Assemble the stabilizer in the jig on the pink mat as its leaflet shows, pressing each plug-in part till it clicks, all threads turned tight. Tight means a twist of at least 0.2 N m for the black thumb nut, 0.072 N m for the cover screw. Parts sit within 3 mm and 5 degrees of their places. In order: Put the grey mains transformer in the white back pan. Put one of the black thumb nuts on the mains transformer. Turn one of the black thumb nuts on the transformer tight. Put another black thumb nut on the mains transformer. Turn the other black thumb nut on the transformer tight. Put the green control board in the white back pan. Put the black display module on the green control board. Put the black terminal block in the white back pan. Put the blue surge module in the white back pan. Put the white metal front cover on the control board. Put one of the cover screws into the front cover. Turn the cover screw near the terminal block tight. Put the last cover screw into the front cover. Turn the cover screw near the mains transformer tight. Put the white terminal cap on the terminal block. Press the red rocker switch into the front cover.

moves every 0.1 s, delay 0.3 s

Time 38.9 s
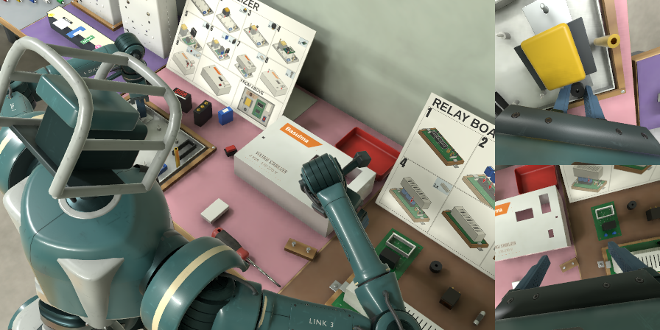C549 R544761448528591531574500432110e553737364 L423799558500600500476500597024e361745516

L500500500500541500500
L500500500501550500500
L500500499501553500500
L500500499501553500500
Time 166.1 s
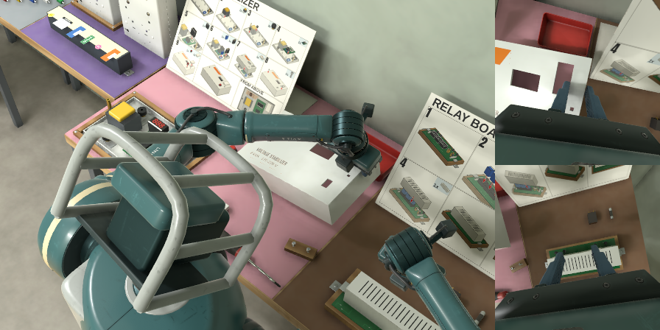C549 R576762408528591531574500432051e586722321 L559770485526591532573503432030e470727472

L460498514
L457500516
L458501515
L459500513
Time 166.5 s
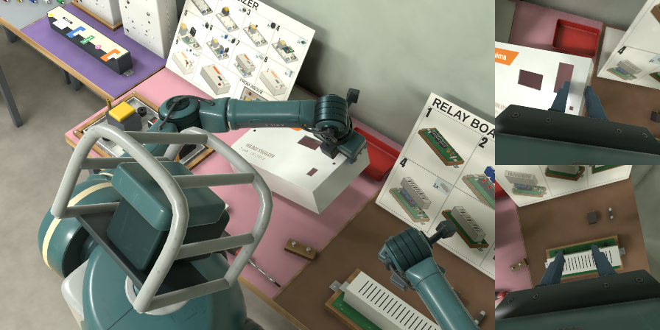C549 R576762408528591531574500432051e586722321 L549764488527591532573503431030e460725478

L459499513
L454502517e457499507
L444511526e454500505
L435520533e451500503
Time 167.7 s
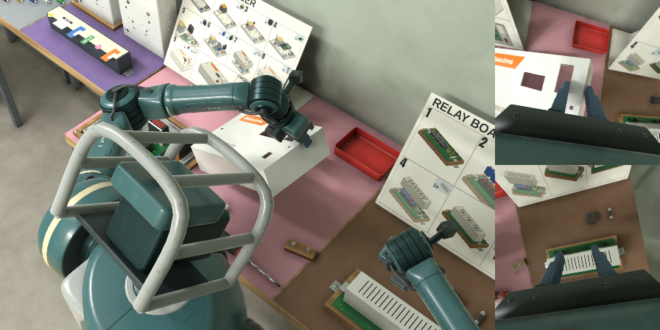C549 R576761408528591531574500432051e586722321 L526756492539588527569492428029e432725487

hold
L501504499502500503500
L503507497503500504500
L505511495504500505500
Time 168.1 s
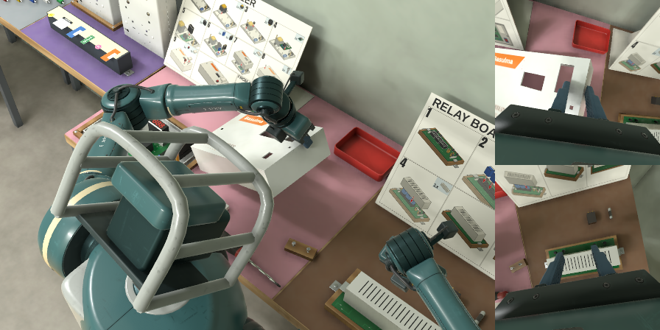C549 R576761408529591531573500432051e586722321 L526757492538588527569492428029e432725487

L506514494505500505500
L507516492506500505500
L507517492507500506500
L507517492507500506500
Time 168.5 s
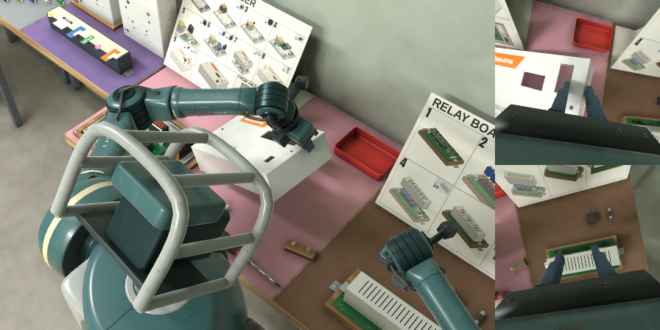C549 R576761408529591531573500432051e586722321 L527759491535589529569496428029e436725486

L507517492507500506500
L506517492506500506500
L506517493506500506500
L506517493506500506500
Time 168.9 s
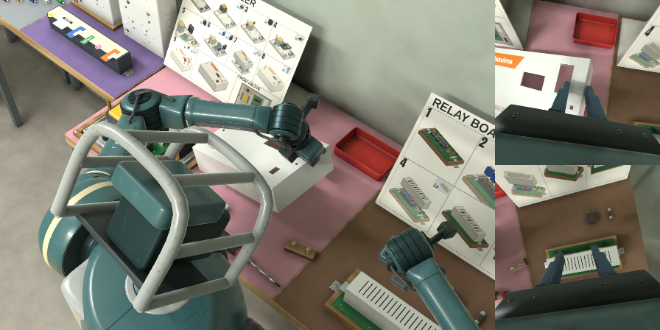C549 R576761408529591531573500432051e586722321 L531767488528588538569509428029e443727485

L505517493507500506500
L504517494507500506500
L504515495506500505500
L503514496505500505500
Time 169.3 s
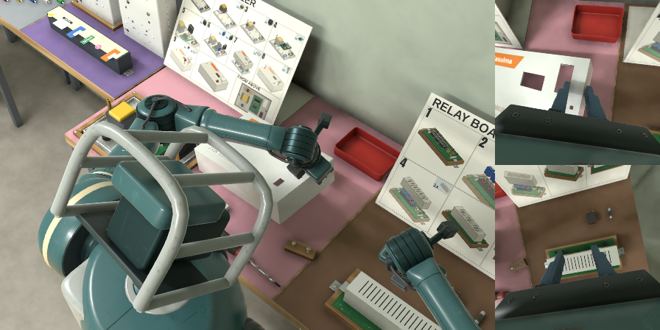C549 R576761408529591531573500432051e586722321 L533775485520587545568521430029e450729482

L502512496504500504500
L501510497504501503500
L501507498503500503500
L501506498502500503500
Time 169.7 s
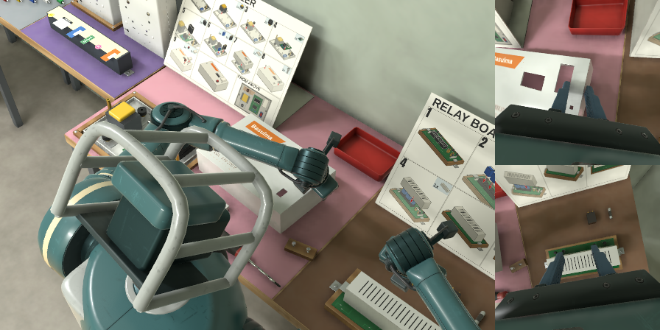C549 R576761408529591531573500432051e586722321 L535782483514584552566532432029e457732479

L501505498502500502500
hold
hold
L500503500500500501500
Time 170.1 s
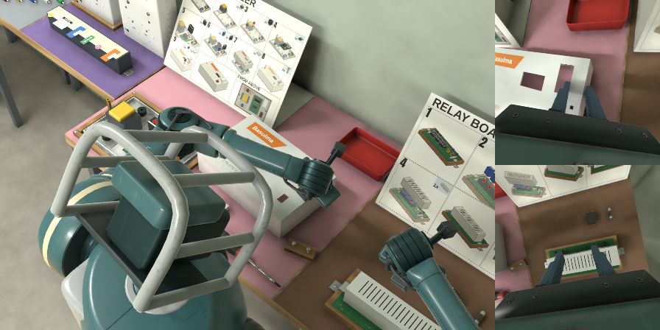C549 R576761408529591531573500432051e586722321 L536786482511583555564536433029e460733478

L498504502500499502515
hold
L497506503
hold
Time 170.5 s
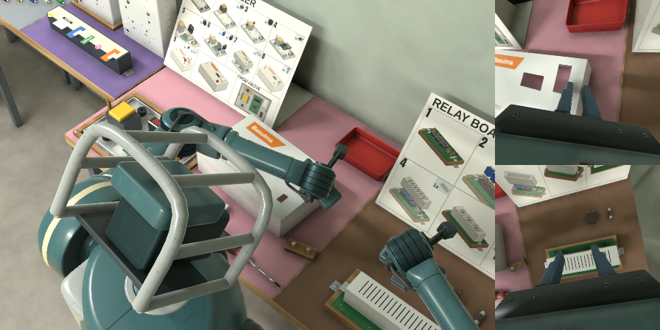C549 R576761407529591531573500432051e586722321 L536785481511581558564539433013e461733477

hold
hold
R501500500500500500493 L500499499
R504502500 L500497498
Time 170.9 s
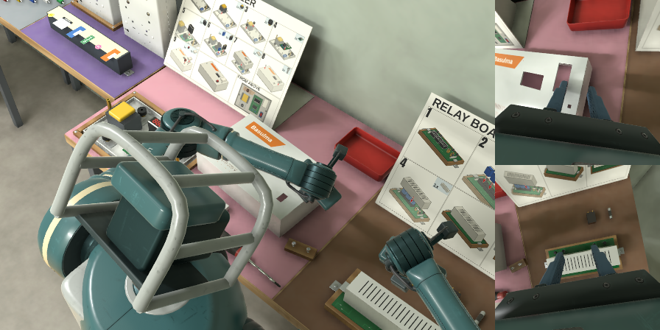C549 R576761408529591531573500432051e586722321 L535786482509581557564540434039e461733477

R510504500500501500500 L500494496
R519507500500502500500 L499489493
R527510500500502500500 L499483491
R533513500500503500500 L499476491500501500500
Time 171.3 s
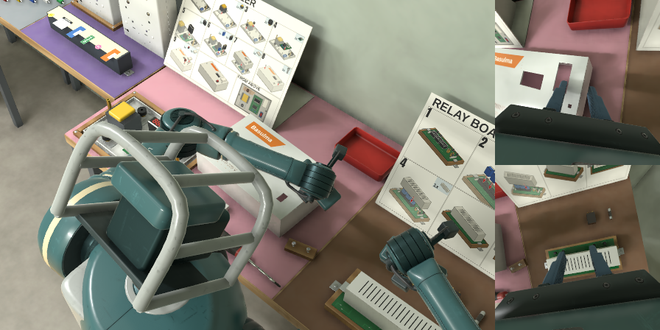C549 R577762408529591531573500432044e586722320 L535786482509582557564540434039e461733477

R537513500500503500500 L500473491499503500500
R535513501500503500500 L501477493498506500500
R531511501500503499500 L503483495497509501500
R522508500 L505491497497513502500
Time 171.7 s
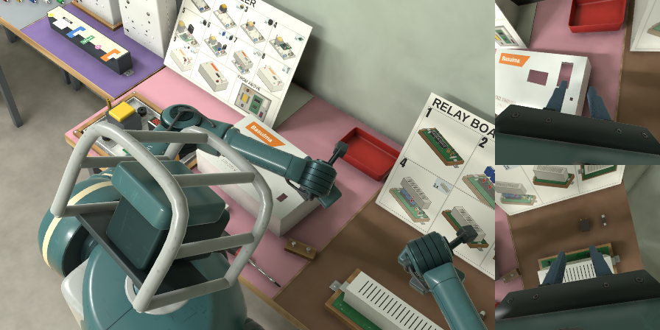C549 R588766408529591530571500430044e586723318 L535779478509582557563539433039e461730477

R514505500 L506497498496516502500
R507502500501501500500 L506501498495517502500
L506502498495517502500
L506502498495517501500
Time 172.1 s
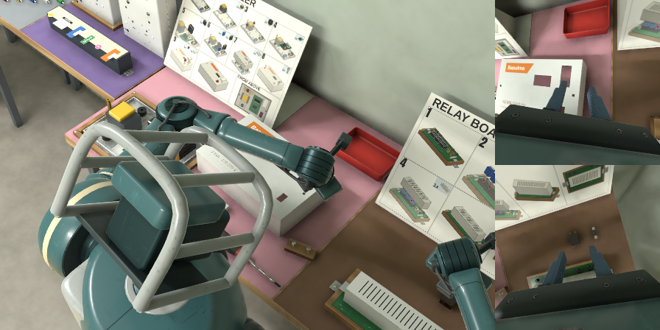C549 R600770408531591528568500427044e586725317 L536771476515584552553538424039e459726479

L506502498495517501500
L506502498495517502500
L506502498495517502500
L506502498495518502500
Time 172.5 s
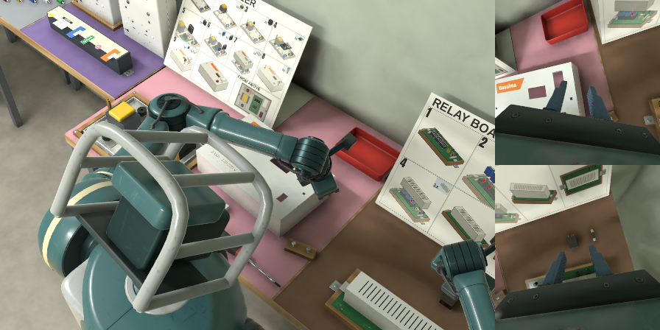C549 R602771408531591529568500427044e585725317 L539772475524587543534534412039e455726481

L505502498495518502500
L506502497494518502500
L506502497494518502500
L505502498495517501500
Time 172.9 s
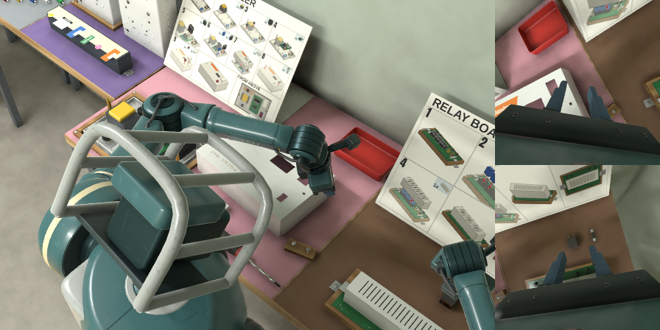C549 R602771408531591529568500427044e585725317 L541773474531591527506526404039e453727482

L504501498495517501500
L504501498495517502500
L505501497495518502500
L505501497495518501500
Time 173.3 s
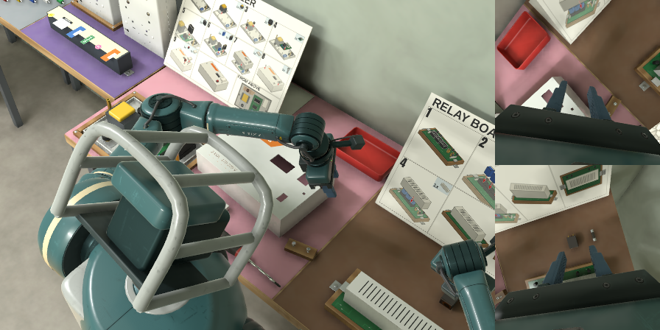C549 R602771408531591529568500427044e585725317 L544774473533594510480518404039e452728482

L504501497495517501500
L503502498496517502500
L504502498496517502500
L504501498496515502500
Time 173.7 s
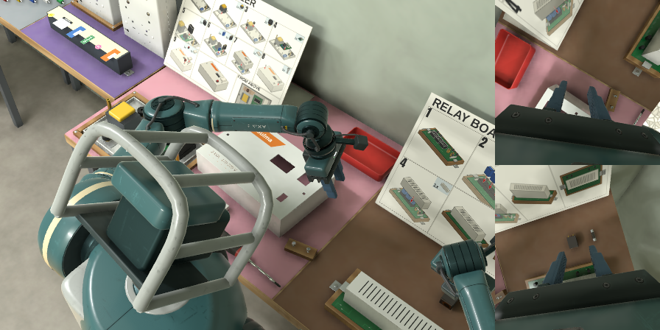C549 R602771408531591529568500427044e585725317 L546774472532595494455510411039e454729481

L502501498496513502500
L501501499497510501500
L501501499498506500500
L501500500499503500500
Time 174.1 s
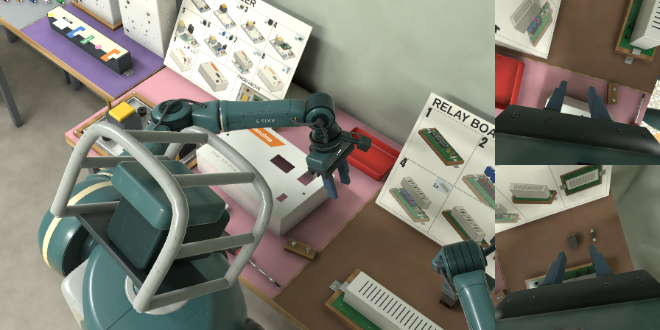C549 R602771408531591529568500427044e585725317 L547775471526595481434502424039e458729479

hold
hold
hold
L500500500 B500501500
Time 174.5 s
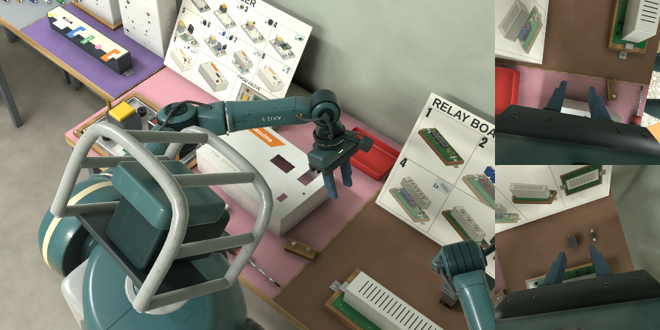C549 R602771408531591529568500427044e585725317 L548775470523594475427499432039e461730478

B500503500
B500506500
B500510500
B500514500
B500517500
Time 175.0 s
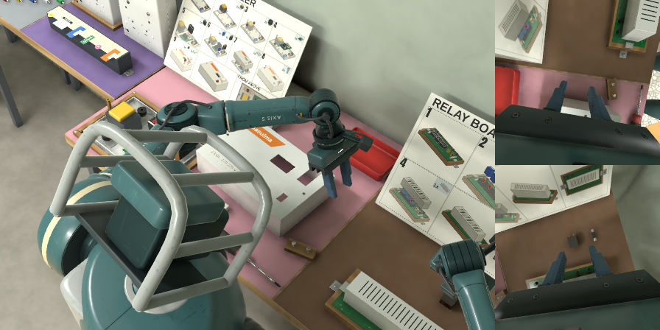C549 R602771408531591529568500427044e585725317 L547775471522594475427499432039e460730478

B501519500
B501522500
B501525500
B501528500
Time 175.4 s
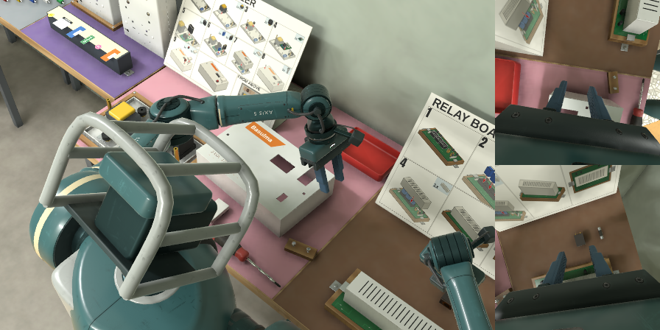C549 R598771412531591529568500427044e581725321 L543775475522594475427499432039e456730482

B501531500
B500532500
B500534499
B501536499
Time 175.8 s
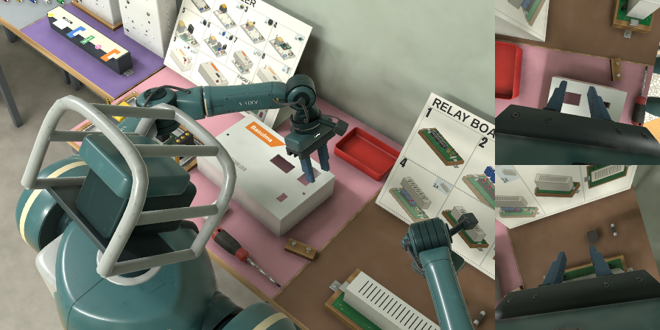C549 R590771419531591529568500427044e574725328 L536775482522594475427499432039e449730489

B501538500
B501538500
B501539500
B501539500
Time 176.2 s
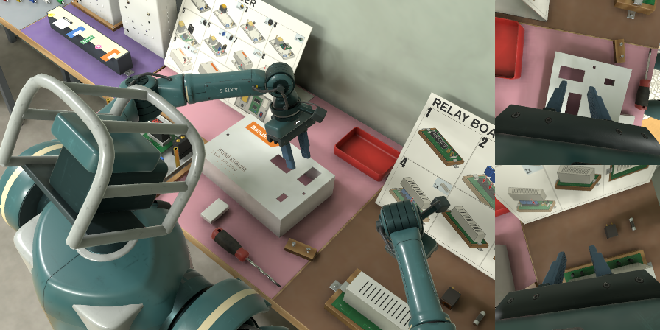C549 R580771429531591529568500426044e563725338 L525775492522594475427499432039e438730499

B501539500
B501539499
B501540499
B501539500
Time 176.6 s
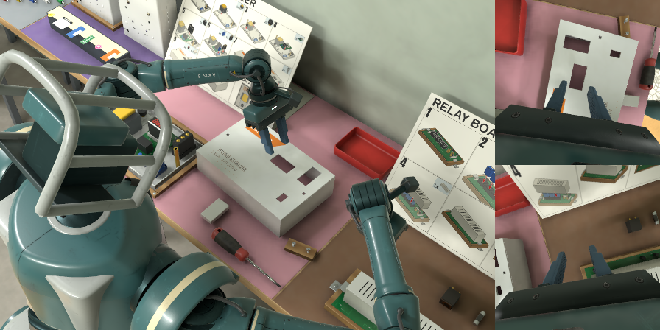C549 R566771443531591529568500426044e551725350 L512775505522594475427499432039e426730511

B501537500
B501536500
B501534500
B501532500
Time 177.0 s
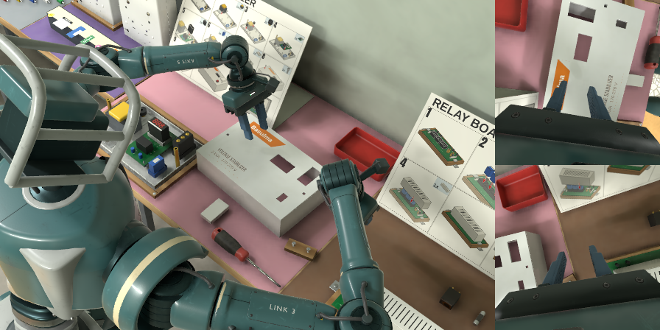C549 R554771454531591529568500426044e539725361 L500775517522594475427499432039e414730523

B501530499
B501528499
B501526500
B500523500
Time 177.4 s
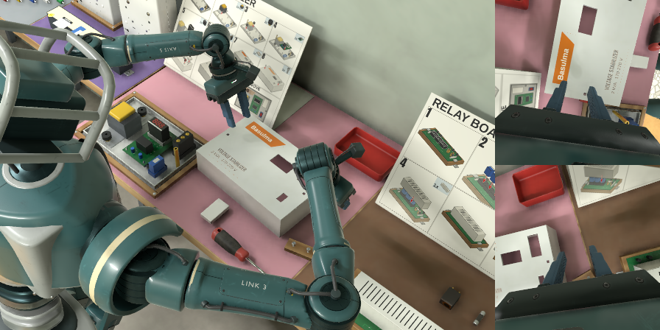C549 R544771464531591529568500426044e528725372 L490775527522594475427499432039e404730533

B500520500
B500517500
B501514500
B501511500
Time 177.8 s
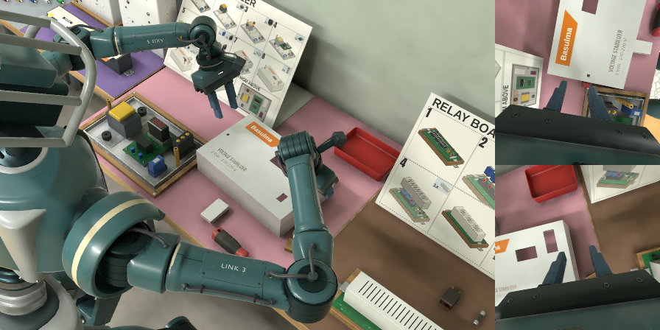C549 R536771472531591529567500426044e520725380 L482775534522594475427499432039e396730541

B500507500
B500504500
hold
hold
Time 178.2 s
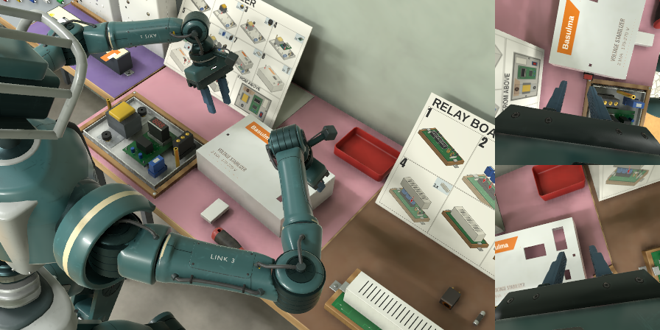C549 R532771476531591529567500426044e515725384 L478775538522594475427499432039e391730546

hold
hold
R500502501 L500503499
R501506503 L501507499
R502511506 L502512497
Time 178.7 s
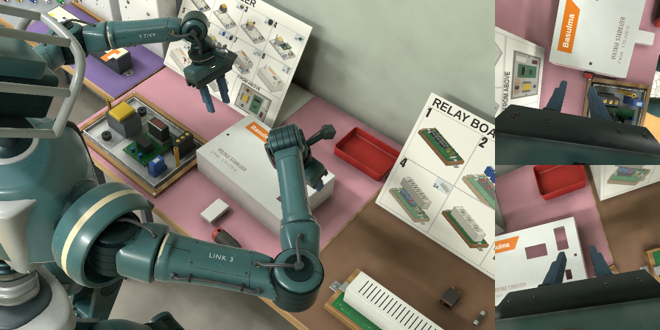C549 R532771476531591529567500426044e515725385 L478775539522594475427499432039e391730546

R503515508 L503516496
R504518510499499501500 L504519495501499500500
R504519510 L504521494
R504518509 L505519494
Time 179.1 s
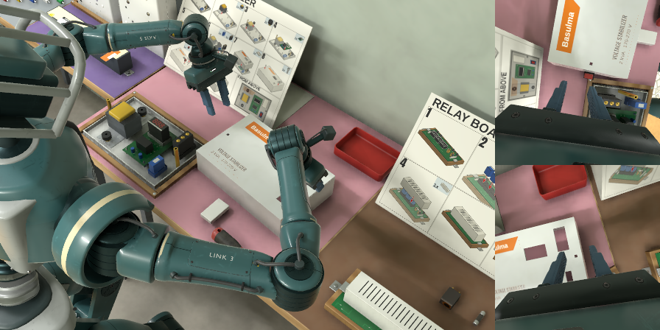C549 R532773477531591529567500426044e515726386 L478778538522594475426499432039e391731546

R505517506 L505516495
R504514505 L505513495
R503512504 L504511495
R503507502 L502507497
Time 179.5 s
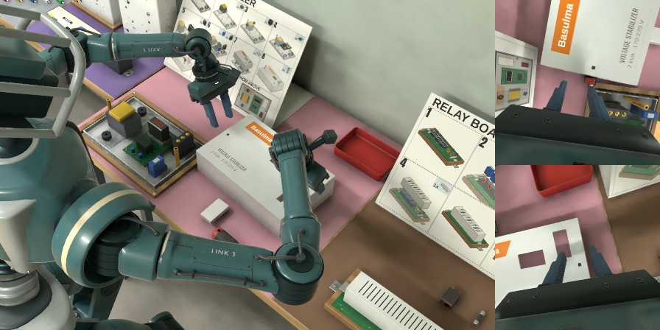C549 R534780481530591528568500427044e515729391 L479785536522595476427500432039e392735544

R502504501 L501504498
L501502499
hold
hold
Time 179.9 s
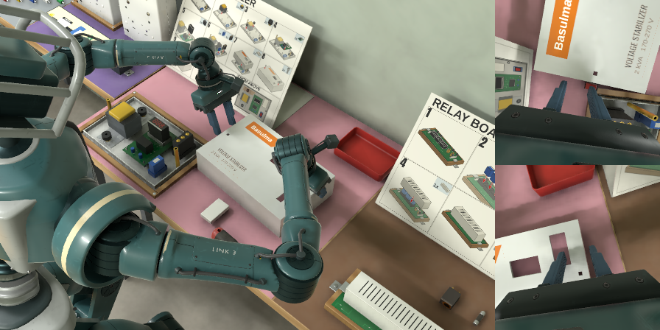C549 R536786483530591528568500427044e515731392 L481791534522594476427500432039e394737543

R500500500500500500460
R500500500500500500460
R500500500500500500460
hold
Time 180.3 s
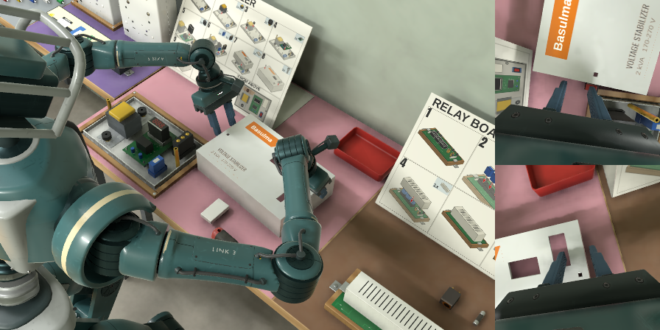C549 R536787483530591528568500427044e515731392 L482792534522594476427500432039e394737543

R500500500
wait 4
L501500499
L502500498
L504500496
L504500496
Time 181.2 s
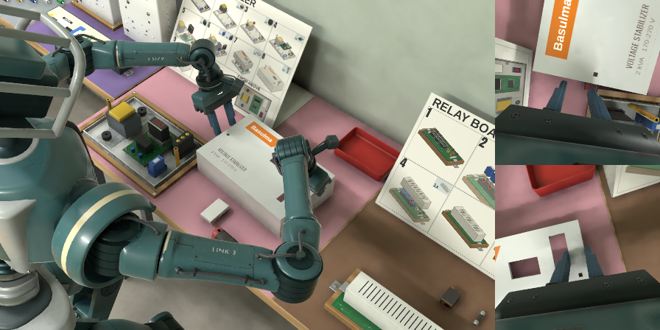C549 R536787483530591528568500427027e515731392 L482791534522594476427500432039e394737543

L504500496
L503500496
L503499496
L503499496
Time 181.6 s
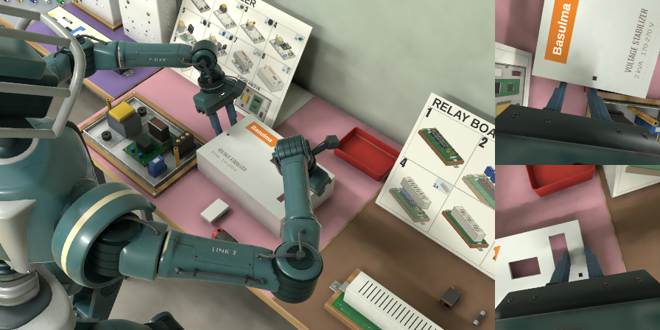C549 R536787483530591528568500427027e515731392 L483791532522595476427500432039e395737542

hold
hold
hold
R498499502 L502498497
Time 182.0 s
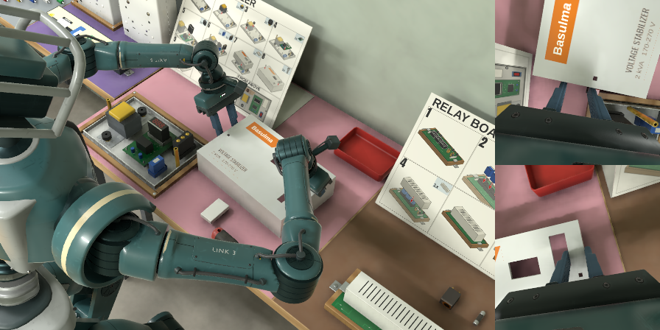C549 R536787483530591528568500427027e515731392 L483791532522595477427500432039e396737542

R498497502 L502497496
R498494502 L502494496
R498490502 L502491497
R498487503 L502489497
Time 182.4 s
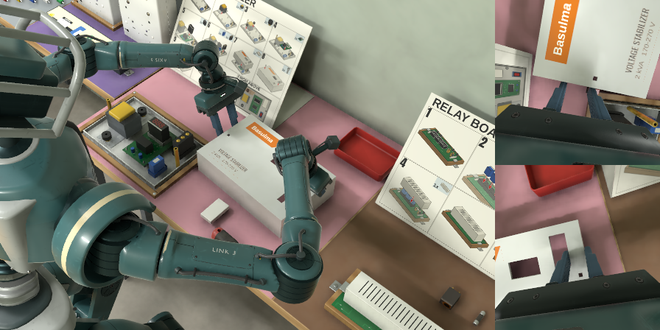C549 R536787483530591528568500427027e515731392 L483791532522595477427500432039e396737542

R498486503 L502489498
R498486503 L501489498
R498487503 L501490498
R498489503 L501492497
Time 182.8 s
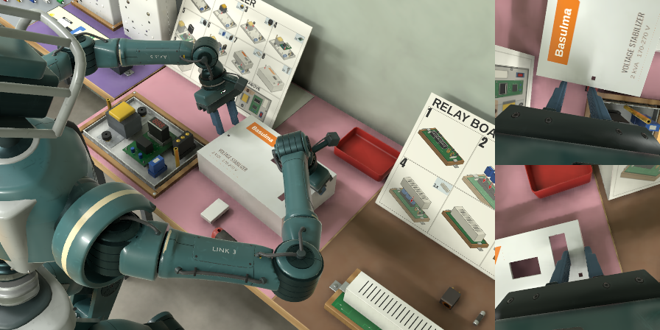C549 R536784482531591526568498427027e515730393 L483788532522595477427500432039e396735542

R499492502 L500495499
hold
R499495501
R499495500503500503500
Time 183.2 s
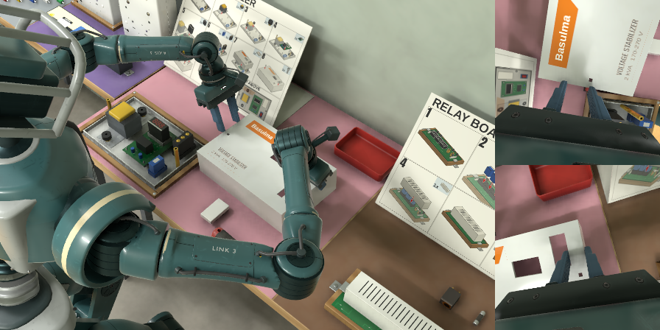C549 R536780483531591527568498427028e515729393 L484784531522595476427500432039e396734542

hold
hold
R499500500 L499498501500500500540
R499501500 L498496502500500500540
